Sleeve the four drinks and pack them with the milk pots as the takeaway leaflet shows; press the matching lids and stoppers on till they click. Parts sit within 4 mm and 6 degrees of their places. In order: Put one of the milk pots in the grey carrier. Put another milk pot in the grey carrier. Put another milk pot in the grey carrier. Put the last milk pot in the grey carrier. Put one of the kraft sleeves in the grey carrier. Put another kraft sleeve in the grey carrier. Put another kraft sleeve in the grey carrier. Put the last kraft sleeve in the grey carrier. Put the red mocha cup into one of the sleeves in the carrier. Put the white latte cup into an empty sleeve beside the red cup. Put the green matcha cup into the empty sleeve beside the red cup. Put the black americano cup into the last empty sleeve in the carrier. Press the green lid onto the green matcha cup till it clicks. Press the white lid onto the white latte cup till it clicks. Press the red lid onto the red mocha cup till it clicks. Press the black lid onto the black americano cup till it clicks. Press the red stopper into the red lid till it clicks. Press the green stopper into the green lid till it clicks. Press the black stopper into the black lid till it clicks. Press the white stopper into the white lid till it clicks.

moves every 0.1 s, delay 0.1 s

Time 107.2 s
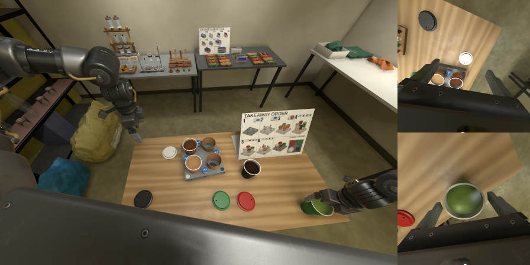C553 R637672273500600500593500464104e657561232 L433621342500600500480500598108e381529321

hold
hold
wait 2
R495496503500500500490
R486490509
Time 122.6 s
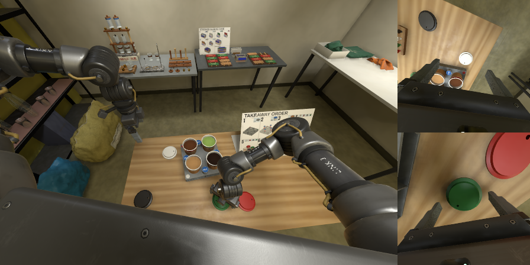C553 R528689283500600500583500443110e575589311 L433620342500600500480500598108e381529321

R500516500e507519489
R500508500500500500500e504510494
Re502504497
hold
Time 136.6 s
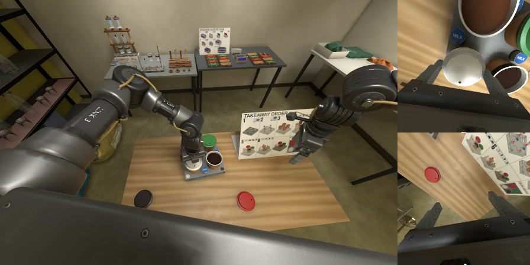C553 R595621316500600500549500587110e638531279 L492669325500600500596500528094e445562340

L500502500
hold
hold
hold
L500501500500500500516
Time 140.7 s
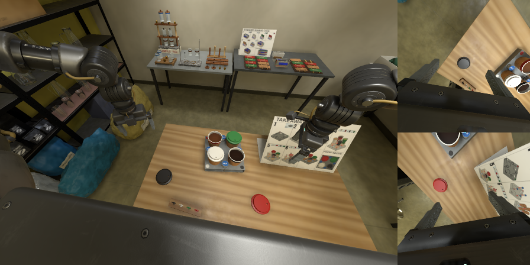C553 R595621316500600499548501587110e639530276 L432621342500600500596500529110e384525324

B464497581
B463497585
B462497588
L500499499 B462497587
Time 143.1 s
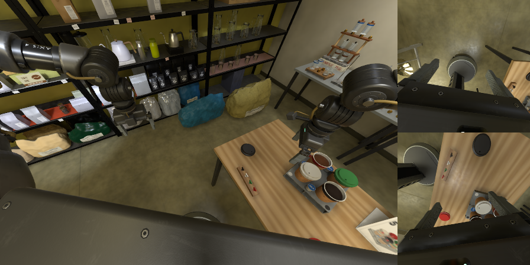C553 R595620315500600500549500587110e638530278 L433620342500600500596500529110e382525320

hold
hold
hold
R504505490500502500500 B500500500
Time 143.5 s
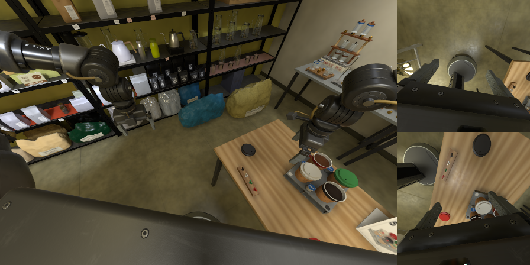C553 R595620316500600500549500587110e638530278 L433620342500600500596500529110e382525320

R508510479500503500500
R513520467500505500500
R516528461501506500500
R517534457500507500500
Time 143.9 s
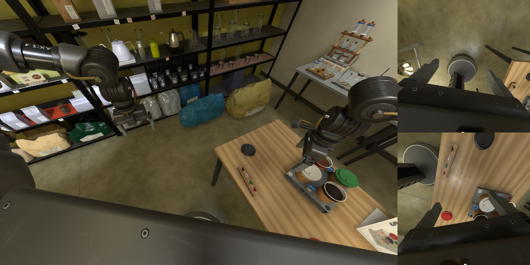C553 R599626307500600500553500585110e642533273 L433621342500600500596500529110e382525320

R517534458500507500500
R516534459500507500500
R516533459500507500500e517522465
R516533458500507500500e514521465
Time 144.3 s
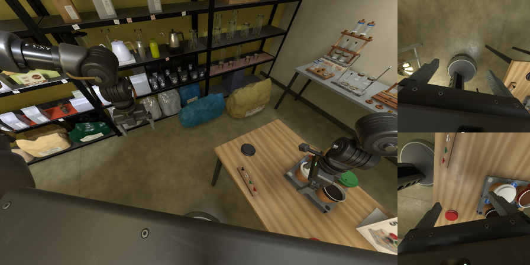C553 R605639290500600500561500579110e650544261 L433620342500600500596500529110e382525320

R516533458500507500500e514524460 Le500499500
R517534458500506500500e512527455
R517534457500506500500e510525452
R517534457500507500500e506521452
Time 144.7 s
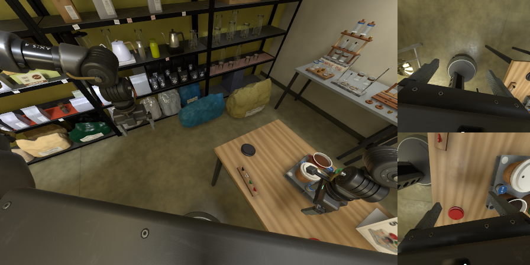C553 R612653273500600500568500574110e655554246 L433621342500600500596500529110e382525320

R516533458500507500500
R516533459500507500500
R516533459500507500500
R517533458500507500500
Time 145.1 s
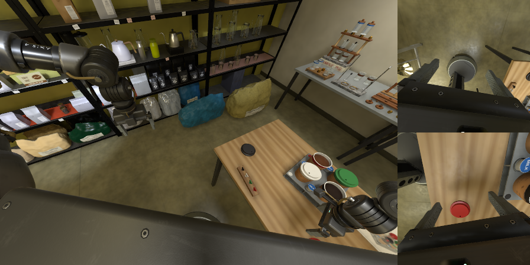C553 R618666257500600500574500567110e657560228 L433620342500600500596500529110e382525320

R517533457501507500500
R517533458501506500500
R516532460501506500500
R513526467500505500500
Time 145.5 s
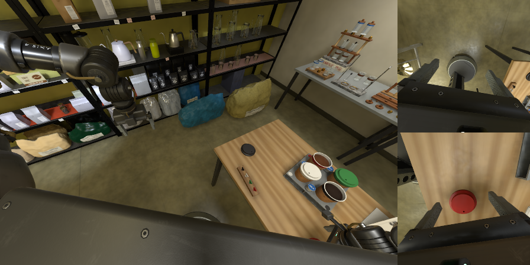C553 R625682238500600500581500559110e657561216 L433620342500600500596500529110e382525320

R509518476500504500500
R504509489
R501503496
R500500500
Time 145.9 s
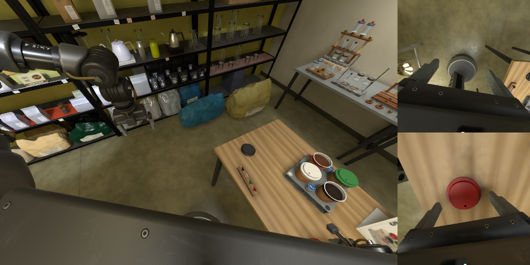C553 R628686232500600500583500556110e657562215 L433620342500600500596500529110e382525320

hold
hold
R500512501
R499523501500501501500
R498524501e498520517
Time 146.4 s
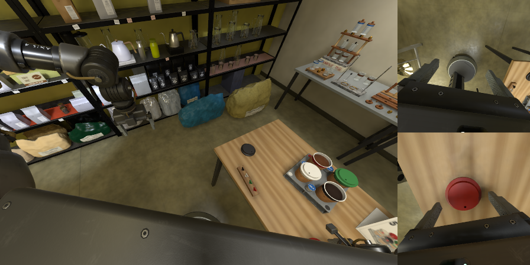C553 R628689232500600500583500556110e657563217 L433620342500600500596500529110e382525320

R499516500e498514507
R500508499
R500502499
hold
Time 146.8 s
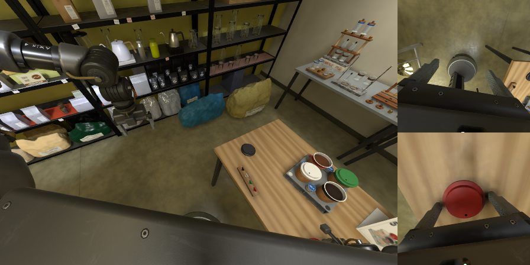C553 R627695232500600500583500555110e656569221 L433620342500600500596500529110e382525320

hold
hold
R500500500500500500471
R500500500
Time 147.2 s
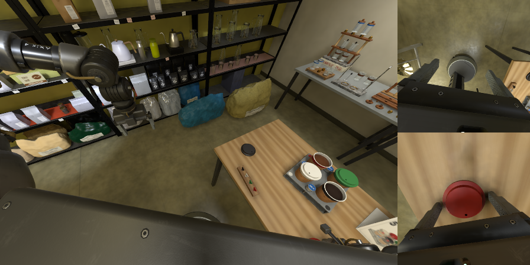C553 R627695232500600500583500555108e656569221 L433620342500600500596500529110e382525320

hold
hold
hold
hold
R502495505500502500500
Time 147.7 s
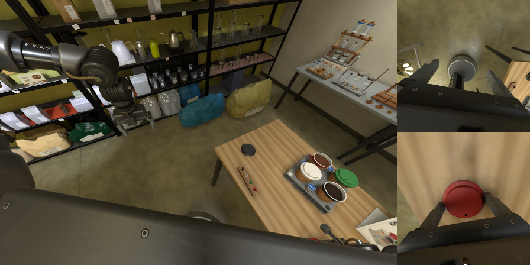C553 R627695232500600500583500555094e656569221 L433620342500600500596500529110e382525320

R505487513500506500500
R510476524500511499500
R513467533500515499500
R516461540500518500500
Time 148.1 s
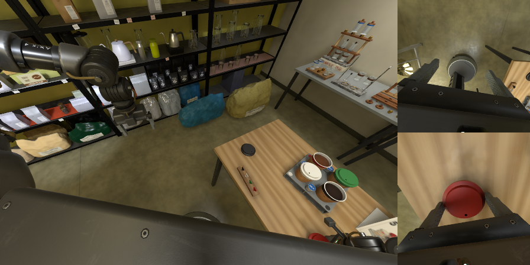C553 R631687240500600500590500544094e657563218 L433620342500600500596500529110e382525320

R517459541500519500500
R517459542500519500500
R517459541500519500500
R517462543499520500500
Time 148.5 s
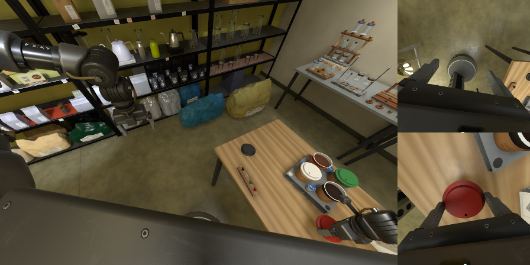C553 R637672254500600501597500523094e657559215 L433620342500600500596500529110e382525320

R518469544499520500500
R518478546499520500500
R518486545500520500500
R518491546500521499500
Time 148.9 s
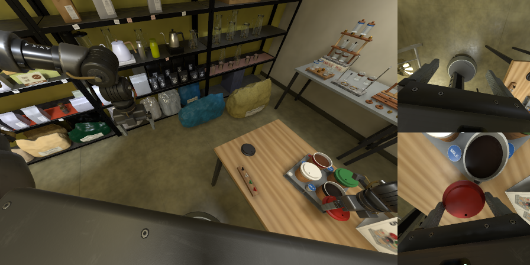C553 R644661271499600500600501495094e658558221 L433620342500600500596500529110e382525320

R518494545500521499500
R518495546500521500500
R518497545500520500500
R518499545500520499500
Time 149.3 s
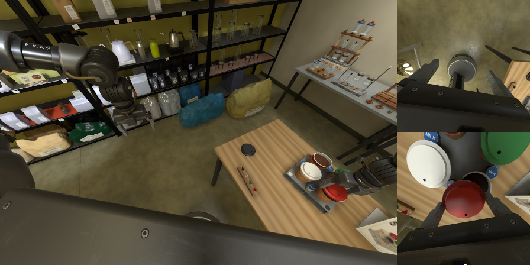C553 R652658291499600500593501464094e656561238 L433620342500600500596500529110e382525320

R518500545500520499500e491505542
R518500545500521499500e488503544
R519499545500521499500e485503545
R518499545500521500500
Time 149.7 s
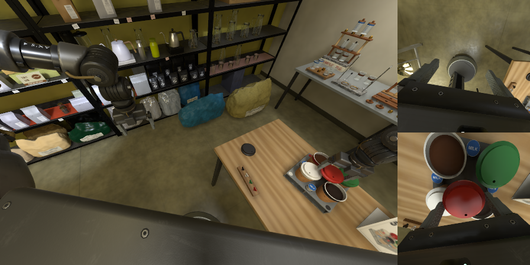C553 R659658307500600500581500442094e653562251 L433620342500600500596500529110e382525320

R518501545501520499500
R516501540501518499500
R513502531500514499500
R508501519500509499500
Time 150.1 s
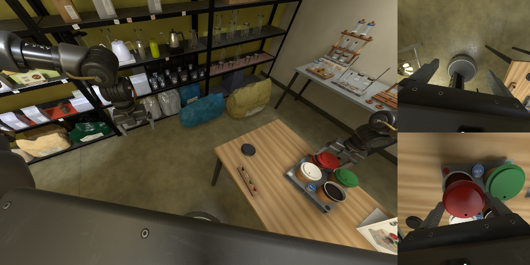C553 R666659325499600500562500421094e643566273 L433620342500600500596500529110e382525320

R504501508
hold
hold
hold
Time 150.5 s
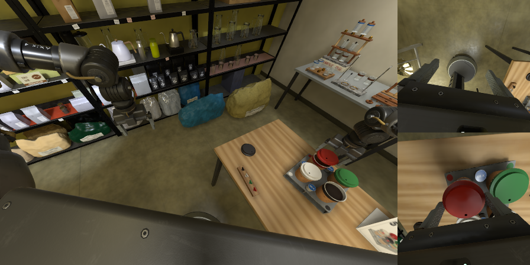C553 R667659327500600500559500419094e641566277 L433620342500600500596500529110e382525320

R500513500
R500524501
R500525500
R500517500500500500500
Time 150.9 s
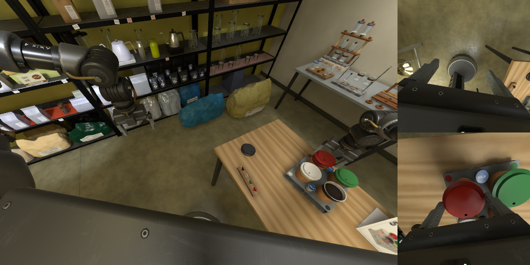C553 R667665327500600500559500419094e639569278 L433620342500600500596500529110e382525320

R500508499
R500503500
hold
hold
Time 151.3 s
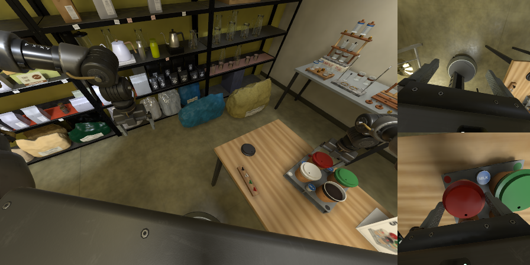C553 R667667327500600500559500419094e637572280 L433620342500600500596500529110e382525320

hold
R500504500
R500506500
R500507500
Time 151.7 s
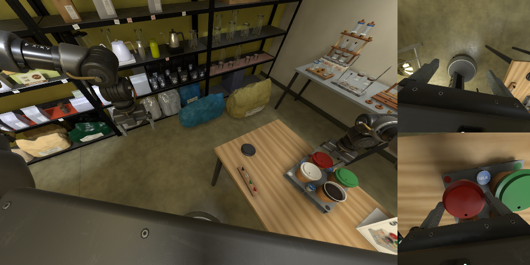C553 R667667327500600500559500419094e637572280 L433620342500600500596500529110e382525320

R500508500
hold
hold
R500505500
R500503500
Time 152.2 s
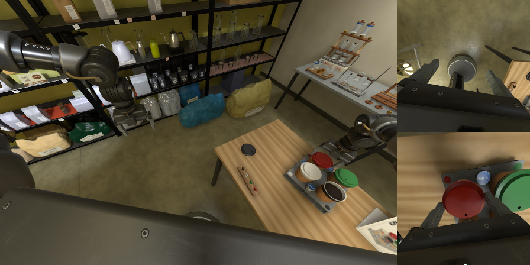C553 R668668327500600500559500419094e637573281 L433620342501600500596499529110e383525320

hold
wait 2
R500503500500500500516
hold
hold
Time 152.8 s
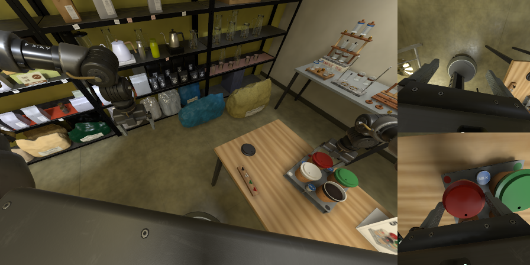C553 R667668327500600500559500419094e638572280 L433620342500600500596500529110e382525320

hold
hold
hold
hold
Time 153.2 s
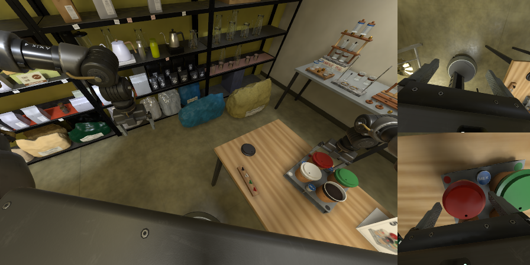C553 R667668327500600500559500419110e637573280 L433620342500600500596500529110e382525320

hold
R499497500
R500487500
R499475501
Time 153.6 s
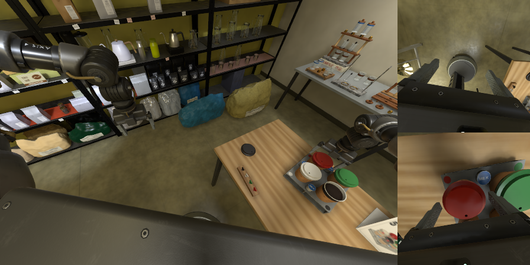C553 R667667327500600500559500419110e638572279 L433620342500600500596500529110e382525320

R494462503
R483459505
R468471510
R455490515e499491506
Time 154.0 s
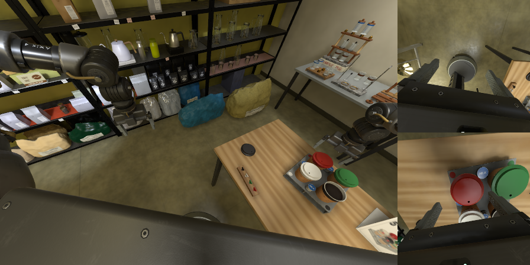C553 R661653329501600501559500419110e642563275 L433620342500600500596500529110e382525320

R448506519e491498514
R447513520e488503516
R448515519
R449515518500499501500
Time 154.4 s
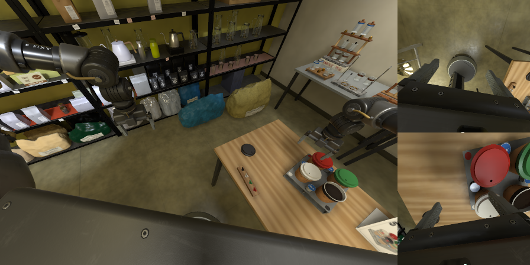C553 R643656336501600500559500419110e640563279 L433620342500600500596500529110e382525320

R449516518
R450521517
R450524518
R452525518
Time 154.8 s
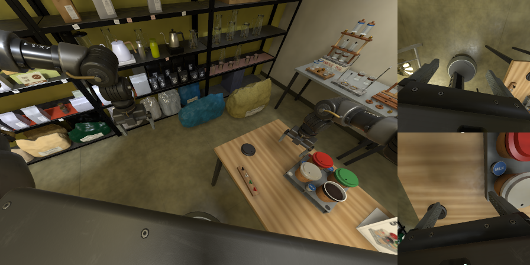C553 R621664344500600500559500420110e629570290 L433620342500600500596500529110e382525320

R453526517
R453526517
R452526517500499500500
R452525517
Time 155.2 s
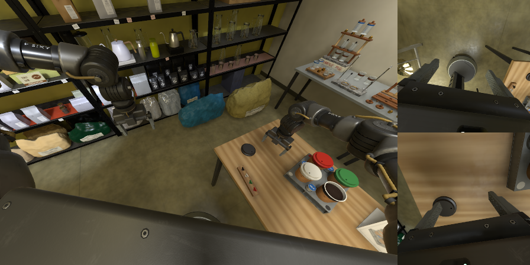C553 R602674351500600500560500420110e616578299 L433620342500600500596500529110e382525320

R453526516
R454525517
R463520514
R473514510
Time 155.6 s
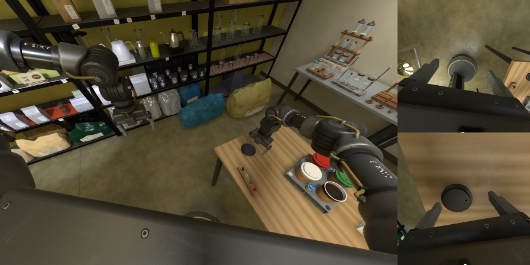C553 R586683357500600500560500420110e602583305 L433620342500600500596500529110e382525320

R486507504
hold
hold
hold
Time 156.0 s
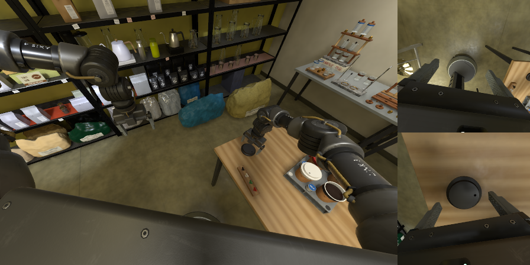C553 R581686359500600500560500420110e593586308 L433620342500600500596500529110e382525320

hold
R501512501
R501523501
R501525499
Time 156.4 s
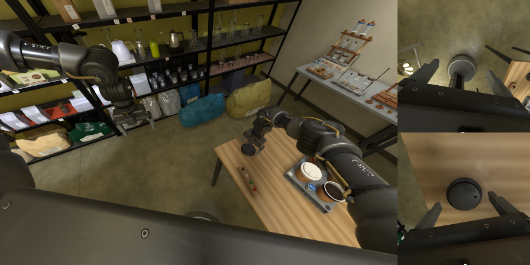C553 R581689359500600500560500420110e592587308 L433620342500600500596500529110e382525320

R500516500
hold
hold
R501500500
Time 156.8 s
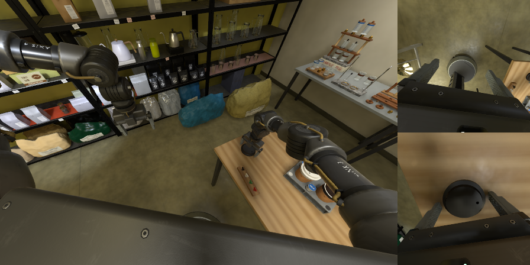C553 R581694359500600500560500420110e585592308 L433620342500600500596500529110e382525320

hold
hold
R500500500500500500471
hold
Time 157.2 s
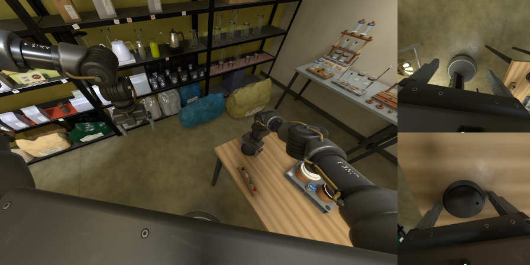C553 R581695359500600500560500420110e585592308 L433620342500600500596500529110e382525320

R500499500
hold
hold
hold
R504497496500502500500
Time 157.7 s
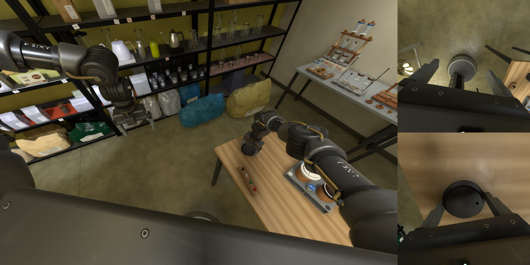C553 R581694359500600500560500420094e585592308 L433620342500600500596500529110e382525320

R511490489500506500500
R522480481500512500500
R530471473500516500500
R535467468500519501500
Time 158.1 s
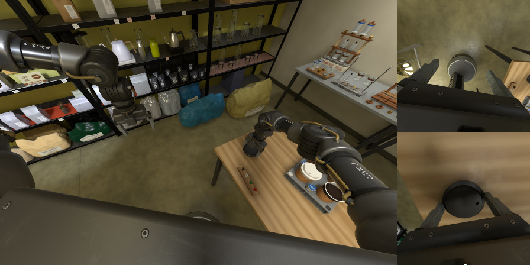C553 R586691355501600500554500416094e598589304 L433620342501600500596500529110e382525319

R536465466500520501500
R535465466499521501500
R535464467499521500500
R536465467499520500500e542474469
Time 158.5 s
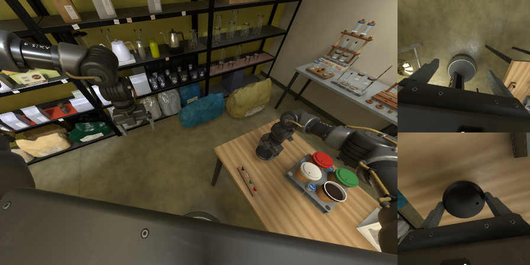C553 R599677343500600501529501404094e621583292 L433620342500600500596500529110e382525320

R536465467499520500500e539467470
R536468466499520501500e536468468
R536472466499521501500e532472467
R535480466499521501500e528475466
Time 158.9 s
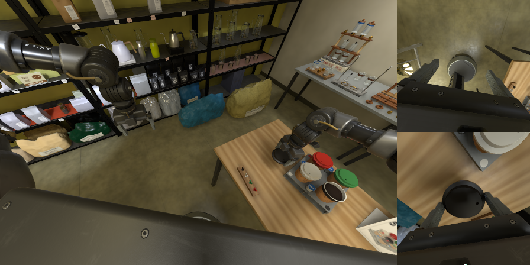C553 R613664330501600501502501400094e638572279 L433620342500600500596500529110e382525320

R535490466499521500500
R536497466499520500500
R536500467500520500500
R536500467500520500500
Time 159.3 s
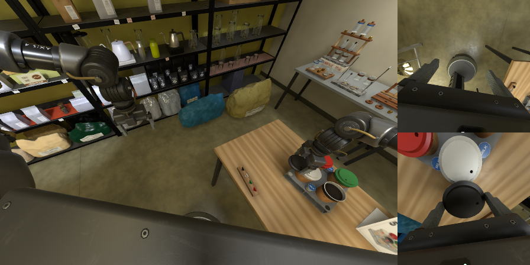C553 R629658315500600500471500404094e650565261 L433620342500600500596500529110e382525320

R535501467500520500500
R536500467500520500500
R535500467500520500500
R535500467500520500500
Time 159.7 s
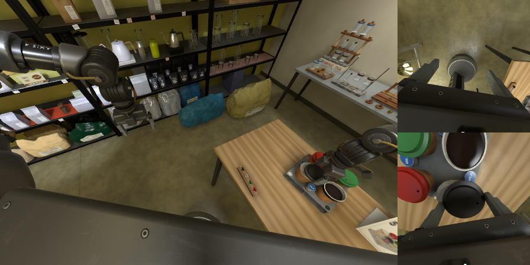C553 R643659302500600500445500416094e654564246 L433620342500600500596500529110e382525320

R535500467500521500500
R532500471500518500500
R525501477500514500500
R515502486500508500500
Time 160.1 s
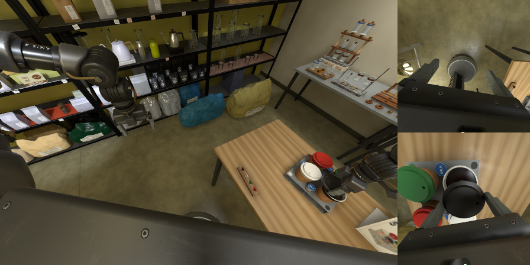C553 R654659290500600500427500432094e656562236 L433620342500600500596500529110e382525320

hold
hold
hold
hold
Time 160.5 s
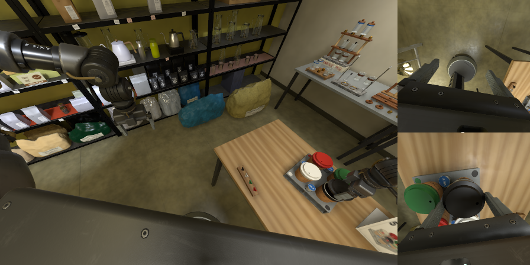C553 R658659287500600500422500437094e657561233 L433620342500600500596500529110e382525320

R500512500
R500523500
R500525499
R501517500
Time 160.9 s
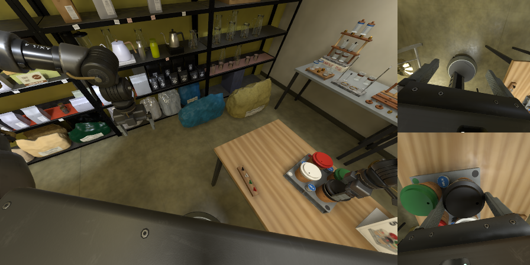C553 R658665287500600500422500437094e656564236 L433620342500600500596500529110e382525320

R500508500
hold
hold
R500501500500501500500
